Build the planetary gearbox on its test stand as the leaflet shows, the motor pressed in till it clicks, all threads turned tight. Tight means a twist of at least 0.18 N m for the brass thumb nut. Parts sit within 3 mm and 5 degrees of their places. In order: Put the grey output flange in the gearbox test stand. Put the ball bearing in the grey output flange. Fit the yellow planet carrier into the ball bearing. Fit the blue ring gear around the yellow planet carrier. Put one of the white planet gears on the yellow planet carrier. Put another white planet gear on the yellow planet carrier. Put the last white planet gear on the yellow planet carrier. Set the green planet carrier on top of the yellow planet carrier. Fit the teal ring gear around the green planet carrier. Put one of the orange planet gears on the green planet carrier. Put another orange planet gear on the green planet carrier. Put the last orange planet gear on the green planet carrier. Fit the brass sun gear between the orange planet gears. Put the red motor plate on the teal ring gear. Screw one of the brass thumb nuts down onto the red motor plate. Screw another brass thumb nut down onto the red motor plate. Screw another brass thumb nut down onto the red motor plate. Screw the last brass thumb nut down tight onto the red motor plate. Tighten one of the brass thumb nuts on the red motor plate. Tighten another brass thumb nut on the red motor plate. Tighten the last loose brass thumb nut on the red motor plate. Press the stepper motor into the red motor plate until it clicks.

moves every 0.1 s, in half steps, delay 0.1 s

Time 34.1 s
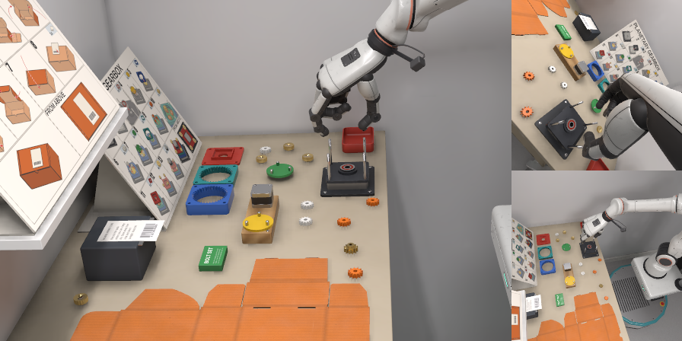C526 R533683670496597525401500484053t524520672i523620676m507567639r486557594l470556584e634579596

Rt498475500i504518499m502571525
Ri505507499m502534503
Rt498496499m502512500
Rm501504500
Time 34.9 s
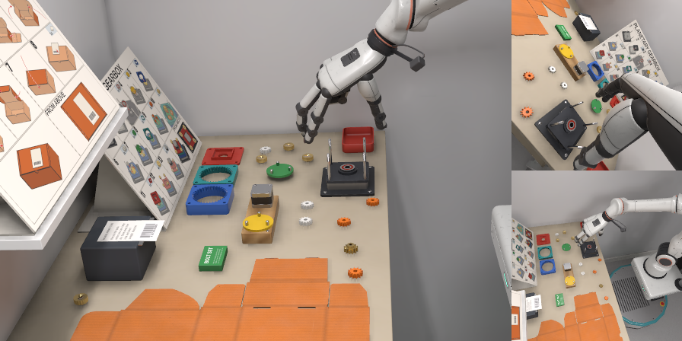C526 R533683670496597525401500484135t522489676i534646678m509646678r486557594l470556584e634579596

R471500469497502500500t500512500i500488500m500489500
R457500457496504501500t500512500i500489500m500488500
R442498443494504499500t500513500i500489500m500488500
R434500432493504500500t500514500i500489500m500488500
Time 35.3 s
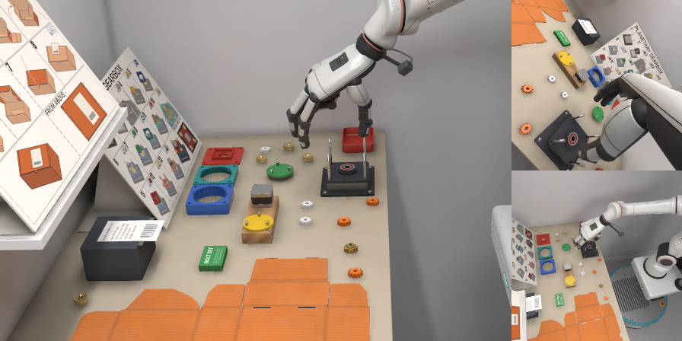C526 R526683662497597523401501486102t522506677i534630678m509630678r486557594l470556584e634579597

R428504424493506500500t500510500i500489500m500488500
R426506423493506500500t500503500i500490500m500495500
R425512424491506502500t500502500i500496500m500495500
R425518424492504503500t500499500i500501500m500499500
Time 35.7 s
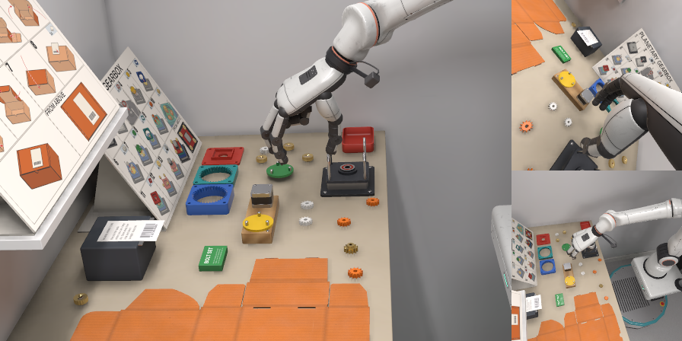C526 R510684646500598518400502491079t522517677i534616678m509618678r486557594l470556584e629579600

R425524421492504503500t500507499i500498499m500495499r500500498l500500499
R428526424492506503500t500501500i500497500m500498500r499500500l500499501
R434526432492506503500t500507500i500495500m500496500r500500499l500500499
R442526441492504503500t499498500i500499500m500500501r500500501l500500501
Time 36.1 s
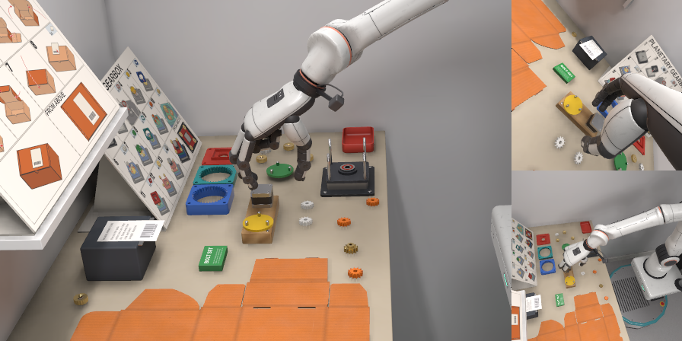C526 R494690629501599513400502495072t522520676i534614678m509614678r486557593l470555584e618580603

R458522454492502503500
R471518469495502504500m500501500
R485512484
R494508492
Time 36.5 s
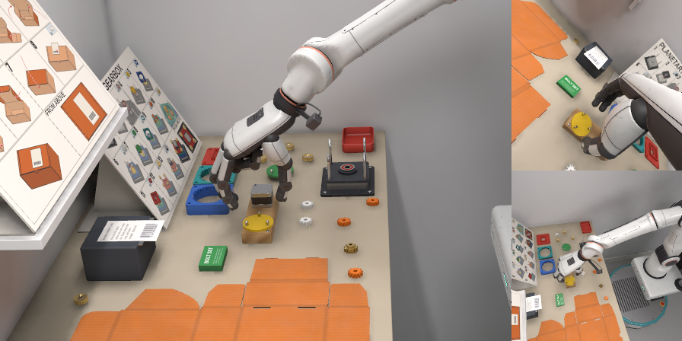C526 R485695620501600509400501497073t521519676i534614678m509614678r486557594l469556585e609582603

R500502497
hold
hold
hold
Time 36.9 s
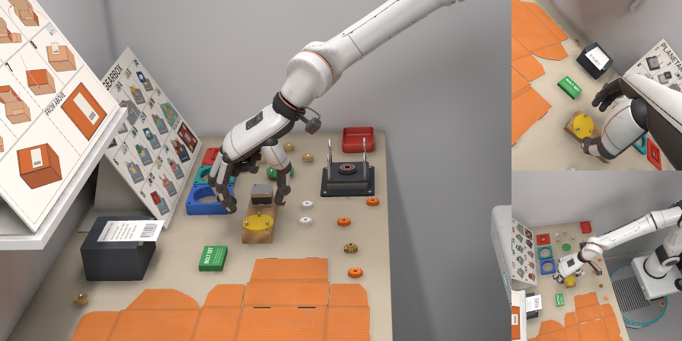C526 R485696619500600509400500497073t521519676i534614678m509614678r486557594l469556585e608582603

hold
hold
R501498502
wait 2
R503508500
R503518500
R501528502
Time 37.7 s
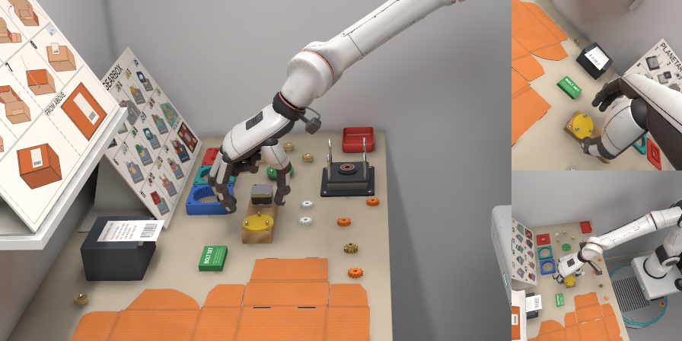C526 R485696620500600509400500497073t521519676i534614678m509614678r486557594l469556585e607583603

R501532502
R503534500
R503530500
R502522499
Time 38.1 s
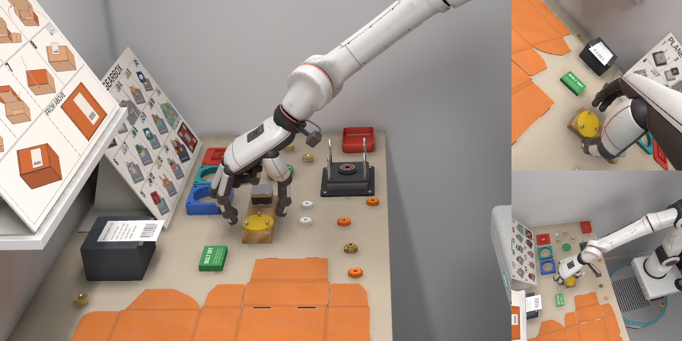C526 R485703620500600509400500497073t521519676i534614678m509614678r486557594l469556585e604584604

R502514499
hold
R503500500
hold
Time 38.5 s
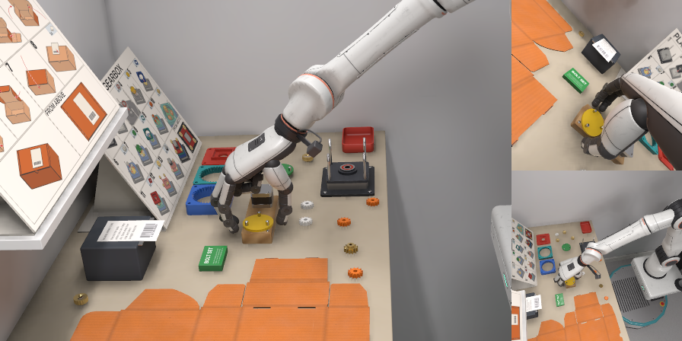C526 R485707620500600509400500497073t521519676i534614678m509614678r486557594l469556585e602584604

Rt500506500i500495500m500495499
Rm500495499
Ri500495500m500495500
Rt500504500i500495500m500496500
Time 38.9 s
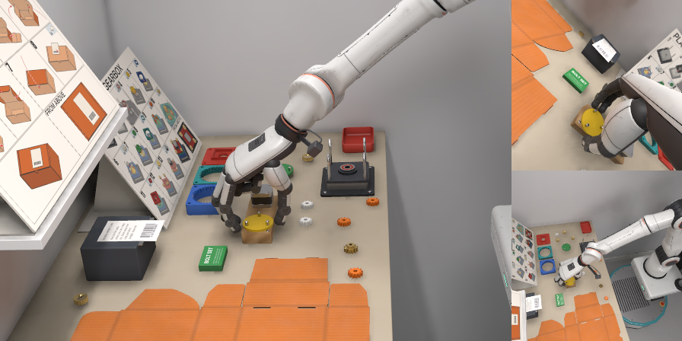C526 R485707620500600509400500497064t521524676i534609678m509609677r486557594l469556585e602584604

Ri500495500m500496500
Rt500503500i500496500m500496500
Rt500503500i500501500m500496500
Rt500499500m500496500
Rt500502500i500498500m500499500
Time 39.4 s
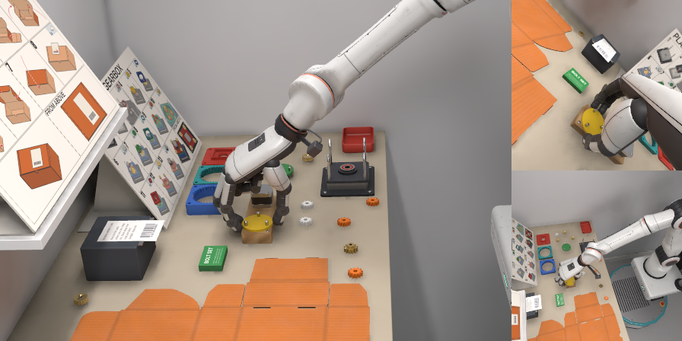C526 R485707620500600509400500497058t521526676i534607678m509604678r486557594l469556585e602584604

Rt501507499i500495499m500498499r500500498l501500498
Rt501513498i499493499m500497499r500500496l501501496
Rm500495498r500500496
Rt500512499i499493500m500494499r500500496l501501496
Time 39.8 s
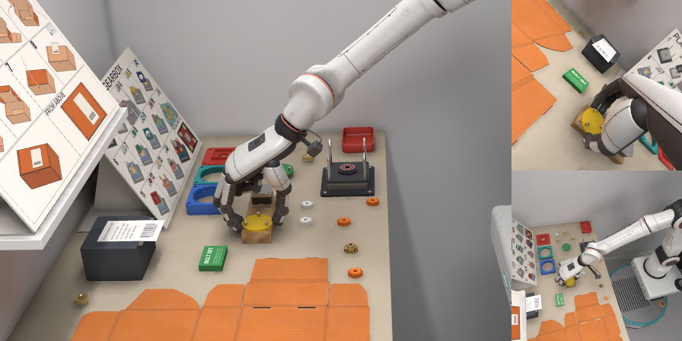C526 R485707620500600509400500497055t522528676i534606678m509604678r486557591l470556582e602584604

Rr500500496l501501497
Ri500493499r500500496l501501497
Rr500501496l500501497
hold
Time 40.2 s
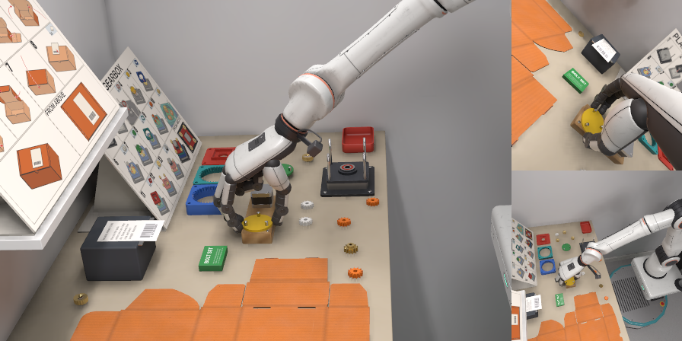C526 R485707620500600509400500497055t521528677i534605678m509604678r486557586l470558578e602584604

R503494500r499501496l500501497
R503484500
R501466502t500511498r499501497l500501497
R500448500
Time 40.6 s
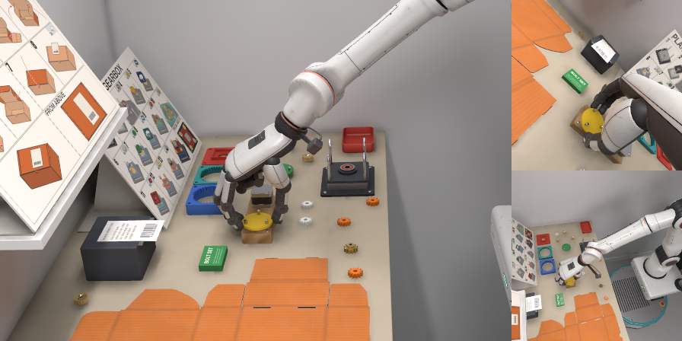C526 R485705620500600509400500497054t521529677i534604678m509604678r486558582l469559574e603584604

R505434504r500502498
R512428509
R523428523
R536432538m500494498r500502499l500500499
